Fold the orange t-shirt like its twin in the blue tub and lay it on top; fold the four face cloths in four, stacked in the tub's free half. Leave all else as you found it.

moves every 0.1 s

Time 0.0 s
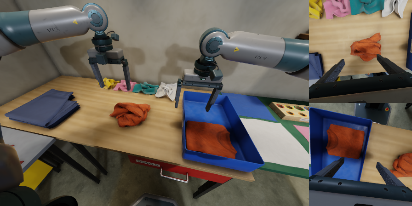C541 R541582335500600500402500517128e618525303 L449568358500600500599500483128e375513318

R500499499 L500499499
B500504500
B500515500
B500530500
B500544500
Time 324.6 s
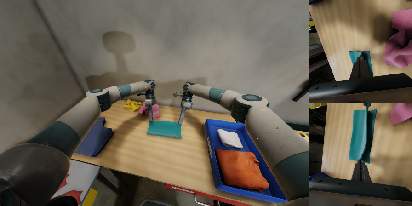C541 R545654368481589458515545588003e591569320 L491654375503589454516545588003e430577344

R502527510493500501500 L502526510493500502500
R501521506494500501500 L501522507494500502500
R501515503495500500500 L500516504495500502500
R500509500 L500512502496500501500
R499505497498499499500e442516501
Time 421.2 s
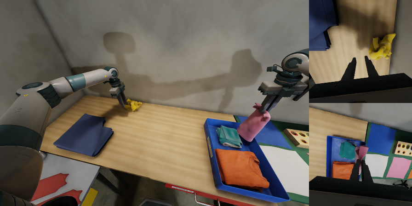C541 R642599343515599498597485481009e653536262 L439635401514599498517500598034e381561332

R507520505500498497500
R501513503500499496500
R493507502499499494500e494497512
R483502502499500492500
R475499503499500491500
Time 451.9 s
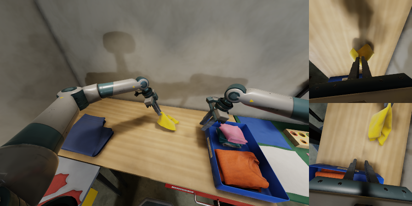C541 R570630344476597504518500598032e645557279 L507637378543590492518500598010e404572341

R484517504499500497500 L469534514501500503500e492513495
R481517506500500497500 L468534515501500503500e493510495
R481518507500500497500 L468534514501500503500
R481517507500500497500 L470533512501500503500
R485513506500500497500 L475526510501500503500
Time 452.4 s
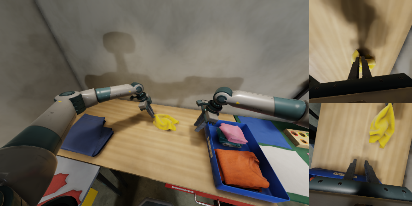C541 R563637346481598504518500598032e640558287 L495650383539592493518500598010e400577338

R489510504500500497500 L482519507501500503500
R494506502500500498500 L489511504
L495504501500500502500
hold
R499499499
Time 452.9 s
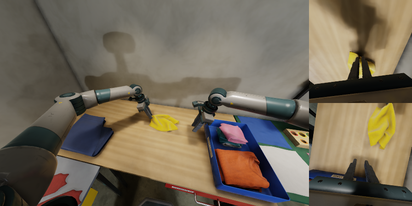C541 R561640347483598503518500598032e637559290 L492654385537593493518500598010e400578338

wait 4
R499499499 L499499499
hold
hold
R496501501500498499500 L499505499501500503500
R492504504500495499500 L500509499501500505500
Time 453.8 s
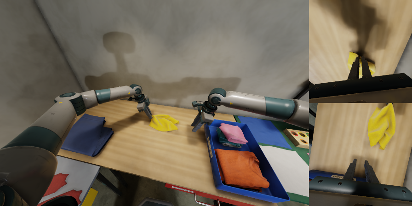C541 R560640348483598503517500599032e636559291 L491655385535593494518500598010e400578338

R488509508501493498500 L500513499502500508500
R485512510501493498500 L500513499502500509510
R484512511502492498500 L499510499501500508508
R485511511502492498500 L499504499501500506523
R485511511503492498500 L499499498501500504500
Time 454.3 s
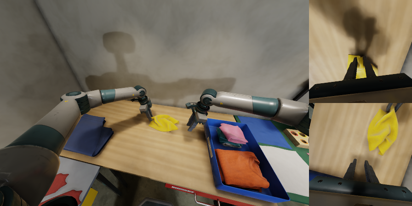C541 R555644352485599503506498600032e630562297 L491659385526596495518500598036e405578339

R486511511503493498500 L499496497501500503510
R485511512503492498500 L498489496502502504500
R486510513503492498500 L498482495503504505500
R486510514503491498500 L497476493504505505500
R487509514503491498500 L497475490504506506500
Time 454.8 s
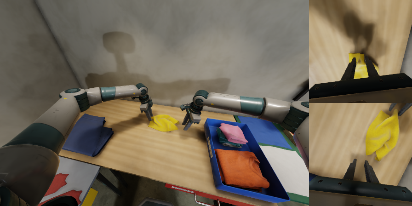C541 R549649357487599505495494600032e624564302 L491654383520598498521498598034e405574340

R487509513503491498500 L497482487504508505500
R488508512502492498500 L498492483504511505497
R488508511502493498500 L499500480504513504497
R489507510502494498500 L499504477504514504500
R491506508502494498500 L500505479505515504500
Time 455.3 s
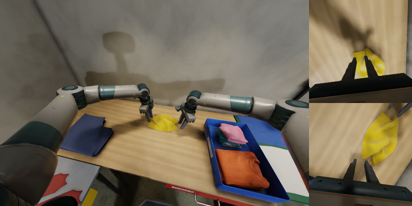C541 R545653363490599506484492598032e617566307 L490652377514599501537494593031e404571341

R494504506502495498500 L500505483504514504500
R496502503501496499500 L500503489503510503500
hold
hold
L500499498500501500500
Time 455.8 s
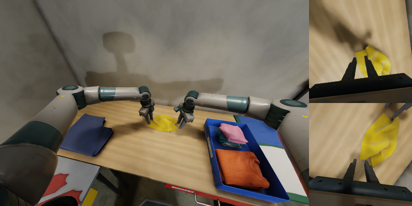C541 R543654364491599507480492598032e615567308 L490653374511599503547492588031e404571341

hold
hold
R497504501500498499500 L498505498500496502500
R493510503499495497500 L496512497500493503500
R490518504498493496500 L495520495500490505500
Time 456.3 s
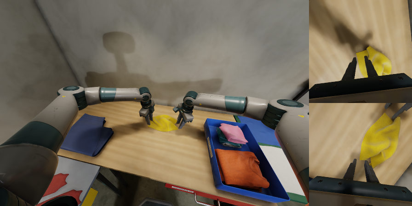C541 R542656365492599506477492597032e614567309 L489655373509600504543493590031e405571341

R489522504498493496500 L494524495500490505500
R492524503499495497500 L496525496500492504500
R496523501 L498523498
R499520499 L500519499
R500515499 L500515499
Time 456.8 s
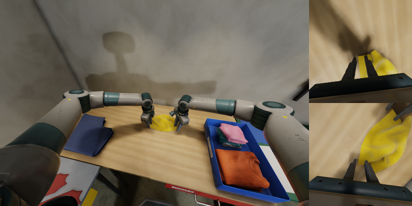C541 R540665366495600504471495596032e607572312 L488665372505600504536495593031e407576341

R500509499 L500509499
hold
hold
hold
R500501500500500500490 L500501500500500500490
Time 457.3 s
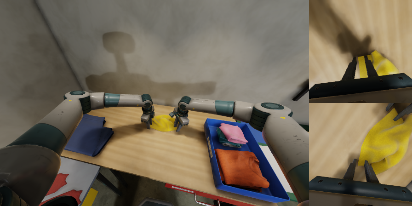C541 R540666366495600504471494596032e607573312 L488666373505600504536494593031e408577341

R499500501500500500481 L500501501499500500481
R499500502 L501501501
R499500503500500500493 L501502502499500500492
R499501503500500500493 L501502503500500500493
R499501503 L501502503500500500495
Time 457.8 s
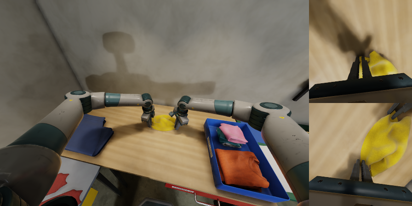C541 R540666367495600504471494596008e606573313 L489666374505600504536495593009e408577341

L500501502500500500495
R500500501
L500501500
hold
hold
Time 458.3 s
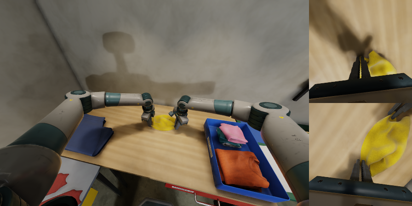C541 R539666368495600504471494596008e606573313 L489666374505600504536495593006e409577341

R500498499 L499500498
R500497498 L499498497
R501494497 L499496497
R501491496500501500500 L499493496500500500490
R502486493500504501500 L499487494500498498500
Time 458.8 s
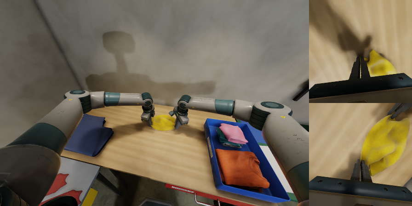C541 R539664367495600504471494596005e606573312 L488664373505600504536495593004e408576341

R502481490501508503495 L499481493500496496500e490491499
R502478489501512504500 L499478493499494495500
R502479489502513504500 L500479494499493495500
R502485492501510503500 L500485496499495496500
hold
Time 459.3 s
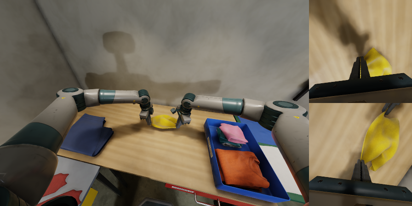C541 R540657364491599507485492599003e612569310 L488657372511599504529494596004e403573340

R500497498
hold
hold
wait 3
L499499499500499500500
R501500499
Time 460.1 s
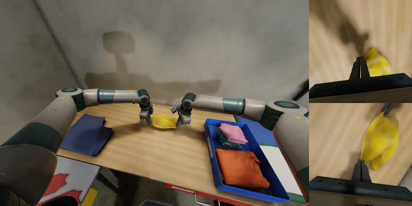C541 R540657363491599507486492599003e613569309 L488657371511599503528494596004e402573340

hold
hold
hold
R501489499500505502500 L501490500500498499500
R501479499499511504500 L502479501499496497500
R502466500499515506500 L502466503499495496500
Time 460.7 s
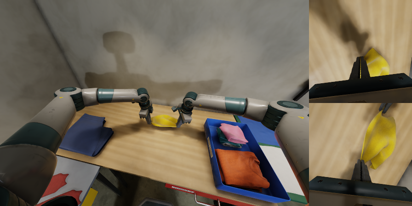C541 R541654363489599507493492599003e614568309 L488654372513599503525494597004e402572340

R502459500499516506500 L502458504499495495500
R502457502499513505500 L502457504498496496500
R502460503498510503500e505479499 L501460504498497498500
R501464503498507502500 L501464505498497499500
R502466505498506501500 L501467505
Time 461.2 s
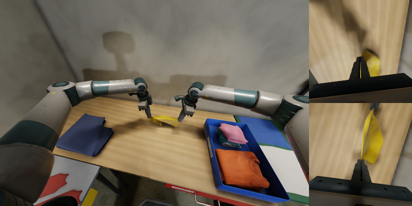C541 R541638365485599508509494599003e618561307 L489638374517599502520495598004e399565340

R502468505498506501500 L502468505499498499500
R502468505499506501500 L502468505
R501469505499505501500 L501469504499498499500
R502468505499505501500 L501468505
R501467504 L501466503
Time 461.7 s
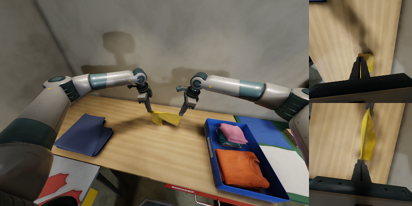C541 R542626367484598507516496599003e618555307 L489626376518598501518496598004e400559341

R501464503 L501464504
R501460503 L501460503
R501458503e497488502 L500458503e506476502
R501457503e495477502 L500457503
R501458502 L500458502
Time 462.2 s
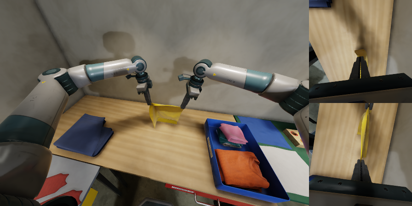C541 R542611369483598507517496598003e618548308 L490611378518598501518496598004e401551341

R501461502 L501461502
R500465501 L501465501
R500473501 L501472501
R500480501 L500480500
R500488500 L500488500
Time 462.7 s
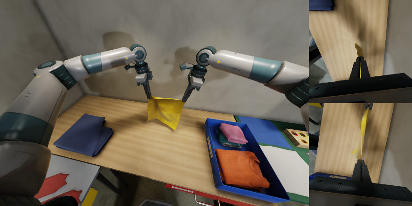C541 R543599370483598507517496598003e616540308 L490599379518598501518496598004e402544341

hold
hold
hold
hold
hold
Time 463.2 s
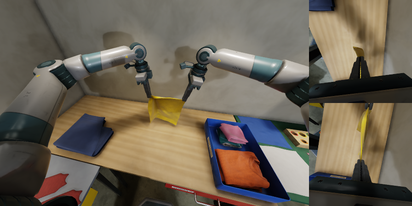C541 R543598370483598507517496598003e616539308 L490598379518598501518496598004e402543341

hold
hold
hold
hold
hold
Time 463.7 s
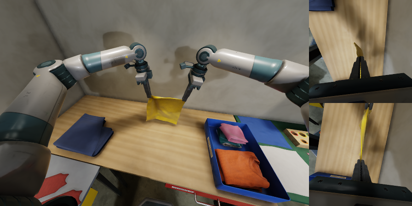C541 R543598370483598507517496598003e616539308 L490598379518598501518496598004e402543341

hold
hold
hold
hold
hold
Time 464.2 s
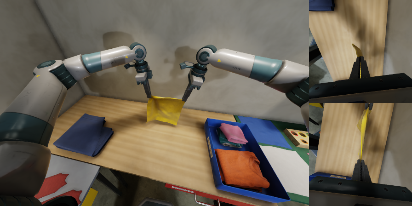C541 R543598370483598507517496598003e616539308 L490598379518598501518496598004e402543341

hold
hold
hold
hold
hold
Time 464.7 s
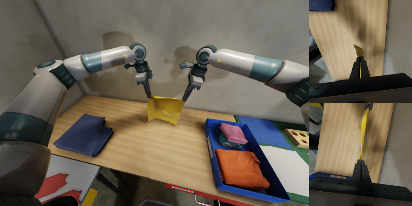C541 R543598370483598507517496598003e616539308 L490598379518598501518496598004e402543341

hold
hold
hold
hold
hold
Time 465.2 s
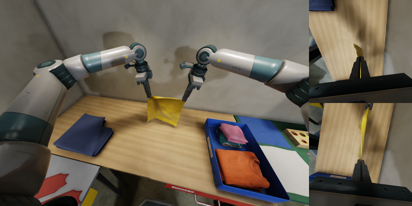C541 R543598370483598507517496598003e616539308 L490598379518598501518496598004e402543341

hold
hold
hold
hold
hold
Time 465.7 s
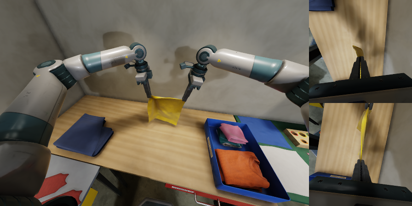C541 R543598370483598507517496598003e616539308 L490598379518598501518496598004e402543341

hold
hold
hold
hold
hold
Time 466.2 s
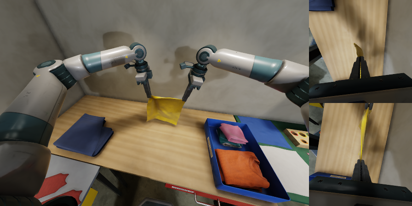C541 R543598370483598507517496598003e616539308 L490598379518598501518496598004e402543341

hold
hold
hold
hold
hold
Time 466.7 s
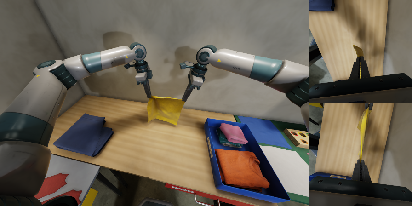C541 R543598370483598507517496598003e616539308 L490598379518598501518496598004e402543341

hold
hold
hold
hold
hold
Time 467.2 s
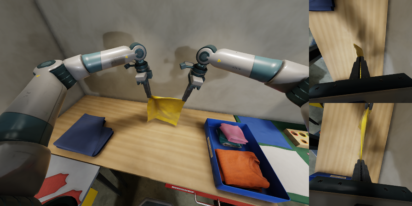C541 R543598370483598507517496598003e616539308 L490598379518598501518496598004e402543341

hold
hold
hold
hold
hold
